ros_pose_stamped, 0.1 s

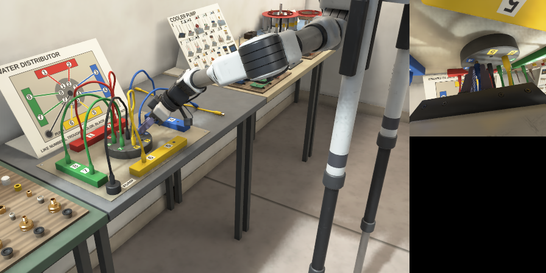R 667 395 61, 55 45 -71, -63 77 0, 12. Base. Camera -303 1047 641, 64 -61 -47, -70 -72 -2
pose: {position: {x: 0.6672, y: 0.3947, z: 0.0608}, orientation: {x: -0.311, y: 0.870, z: 0.129, w: 0.361}}
gripper: {position: 0.0122}
base: {forward: 0.0000, left: 0.0000, turn_left: 0.000}

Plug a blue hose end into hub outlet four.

pose: {position: {x: 0.6672, y: 0.3948, z: 0.0583}, orientation: {x: -0.311, y: 0.870, z: 0.130, w: 0.360}}
gripper: {position: 0.0000}
base: {forward: 0.0001, left: 0.0000, turn_left: 0.000}
